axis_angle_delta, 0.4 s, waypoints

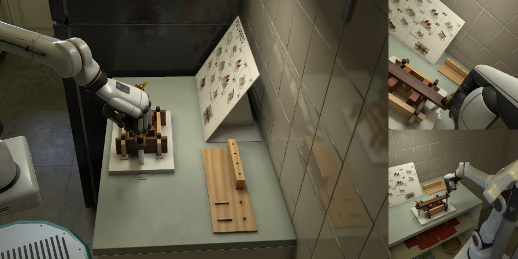R 469 -192 155, 0 0 -100, 94 -34 0, 0, tips 29 63 114, 24 68 177, 9 62 106, -14 57 94, -32 55 85. Base. Camera 204 -1141 950, 34 70 -62, 91 -41 3

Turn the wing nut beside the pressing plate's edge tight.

position: 0.3 1.3 0.0; rotation: -0.62 0.40 0.67 0.1; thumb: 0.0 0.0 0.0; index: -0.1 0.2 0.1; middle: 0.0 0.0 0.1; ring: 0.0 0.0 0.0; little: 0.0 0.0 0.0
base: 0.0 0.0 0.0
